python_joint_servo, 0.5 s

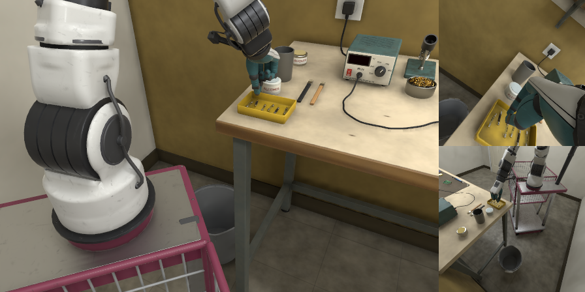R joints 35 18 -31 136 114 22 -126, 535 -496 916, 1 0 -100, 72 -70 1, 0, tips 15 40 124, 16 53 126, 6 43 74, -10 40 66. Camera -194 -189 1320, 78 -21 -60, -29 -96 -4
arm.servo_j([0.606, 0.320, -0.545, 2.376, 1.994, 0.385, -2.207])
arm.gripper.move(0.000)
arm.move_thumb(0.015, 0.040, 0.124)
arm.move_index(0.016, 0.053, 0.126)
arm.move_middle(0.006, 0.043, 0.074)
arm.move_ring(-0.010, 0.040, 0.066)

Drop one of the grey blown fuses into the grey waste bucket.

arm.servo_j([0.659, 0.342, -0.526, 2.339, 1.826, 0.472, -2.189])
arm.gripper.move(0.014)
arm.move_thumb(0.015, 0.027, 0.124)
arm.move_index(0.015, 0.067, 0.125)
